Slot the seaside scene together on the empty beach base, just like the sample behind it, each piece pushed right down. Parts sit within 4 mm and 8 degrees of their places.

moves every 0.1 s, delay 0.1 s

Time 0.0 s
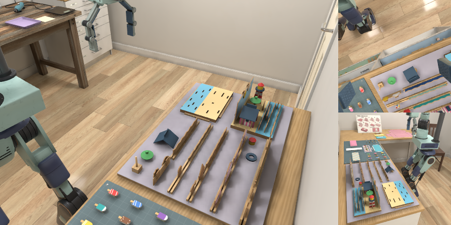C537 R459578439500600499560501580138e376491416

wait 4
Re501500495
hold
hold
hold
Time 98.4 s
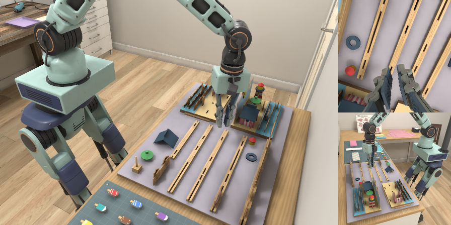C537 R543633413500600500401500489013e470516425

R491507447499517500500
R491507446499517500500
R491507446500517500500
R491508446500518500500
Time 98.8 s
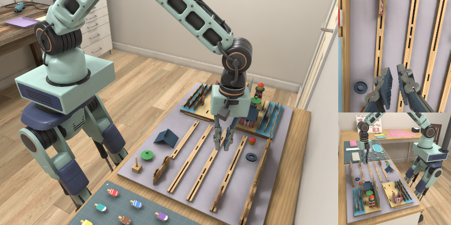C537 R539637390500600500401500514013e469519416

R491509449499516500500
R492510455499515500500
R493511461499513500500
R495513470500510500500
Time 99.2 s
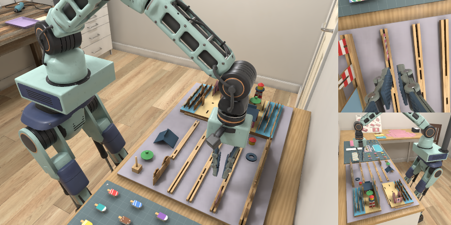C537 R535641369499600500407499538013e469526407

R497516479500507500500
R498520487499504500500
R499519494
R500515499
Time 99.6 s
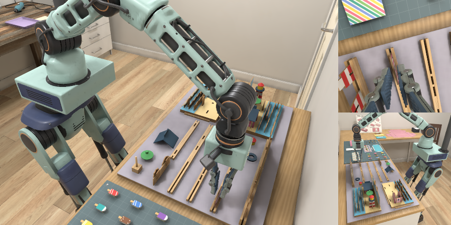C537 R533648361499600500411499546013e470533402

R500510500
hold
R500501500
hold
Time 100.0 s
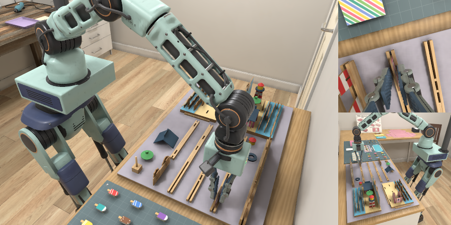C537 R533652361499600500411499546013e471535401

hold
R500500500500500500487
hold
hold
hold
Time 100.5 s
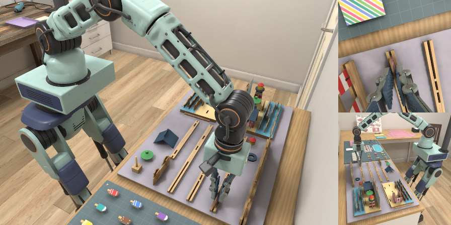C537 R533652361499600500411499546003e471535401

hold
hold
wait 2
R500497500
R500489500
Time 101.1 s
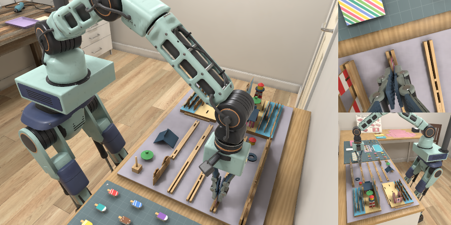C537 R533652361499600500411499546002e471535401

R501484502
R501484507500498500500
R503487517500494500500
R505489533500488500500
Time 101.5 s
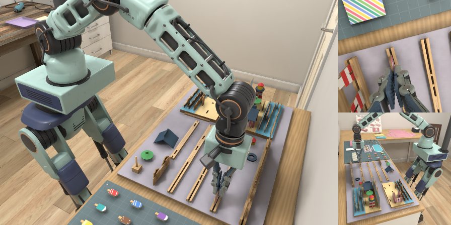C537 R533646362499600500411500545002e470532403

R506492546500484500500
R507493553500482500500
R508494555501481501500
R508495555501481501500
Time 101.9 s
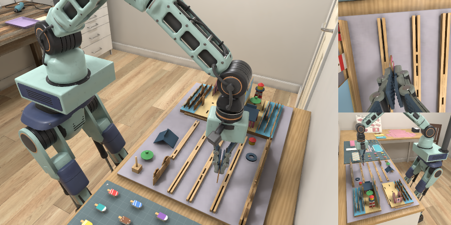C537 R536642380500600499403500525002e469524410

R508496555501481500500
R507495555500481500500e503489523
R507494555500481500500e504491523
R507495555501481500500e504493520
